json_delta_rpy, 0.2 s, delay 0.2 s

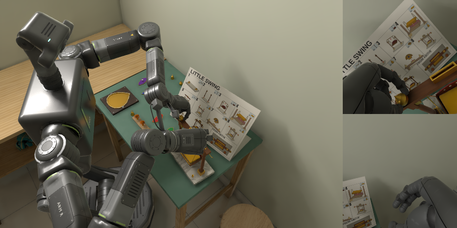R 442 -201 433, 29 50 -82, 95 -22 20, 22, tips 15 28 125, 24 65 126, 7 65 125, -10 40 66, -22 39 60. L 430 25 248, 0 -1 -100, -91 -42 1, 0, tips 3 -40 123, 26 -61 125, 7 -44 69, -10 -40 62, -21 -41 56. Base. Camera 297 -648 1110, 9 63 -77, 99 -13 0

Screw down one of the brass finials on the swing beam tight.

{"left": {"grip": 0.04, "thumb": {"thumb_x": 2.7, "thumb_y": 4.3, "thumb_z": 0.2}, "index": {"index_x": -2.8, "index_y": -3.8, "index_z": 0.2}}}
